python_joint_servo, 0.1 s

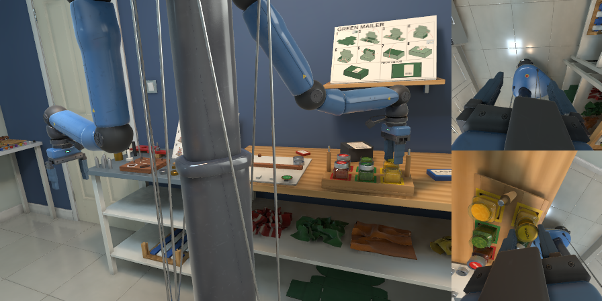R joints 100 24 67 0 -91 6, -11 -709 925, 0 0 -100, -96 28 0, 46. L joints 31 -7 111 0 -104 0, 345 375 945, 0 0 -100, 52 -86 0, 94. Torso joints 830. Base. Camera -803 215 1284, 91 -33 -26, -36 -93 -7
right.servo_j([1.753, 0.424, 1.166, 0.000, -1.586, 0.100])
right.gripper.move(0.046)
left.servo_j([0.543, -0.124, 1.933, 0.001, -1.810, -0.001])
left.gripper.move(0.094)
torso.move(0.830)
base.move(0.000, 0.000, 0.000)

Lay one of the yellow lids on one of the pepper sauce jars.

right.servo_j([1.746, 0.435, 1.109, -0.007, -1.543, 0.107])
right.gripper.move(0.042)
